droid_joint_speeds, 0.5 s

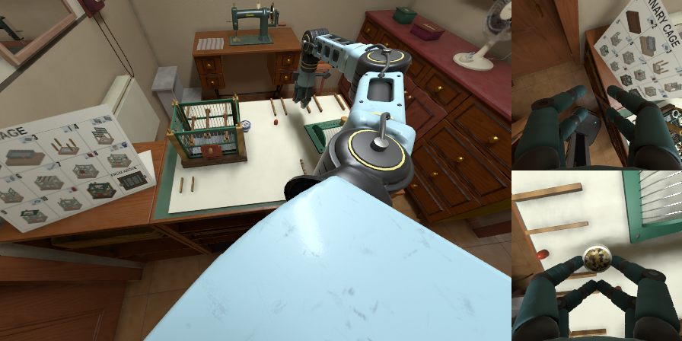R joints 90 83 -100 52 -84 81 19, 372 -691 96, 0 0 -100, -63 78 0, 33, tips 19 -24 130, 19 25 131, -19 6 125, -19 -6 126. L joints 85 49 -48 100 76 -113 160, 522 258 351, 37 0 -93, 44 -88 18, 27, tips 19 21 131, 19 -22 131, -19 -21 131, -19 21 131. Torso joints 736. Base. Head -50 57. Camera 98 -56 562, 34 -41 -84, -77 -64 0

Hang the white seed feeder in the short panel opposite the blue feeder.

[0.22, -0.09, 0.25, 0.61, -0.17, 0.43, 0.68, 0.84, 0.000, 0.000, 0.000, 0.000, 0.000, 0.000, 0.000, 0.000, 0.000, 0.000, 0.000, 0.000, 0.00, 0.00, 0.00, 0.00, 0.00, 0.00, 0.00, 0.76, 0.000, 0.000, 0.000, 0.000, 0.000, 0.000, 0.000, 0.000, 0.000, 0.000, 0.000, 0.000, 0.000, 0.000, 0.000, 0.000, 0.00, 0.00]
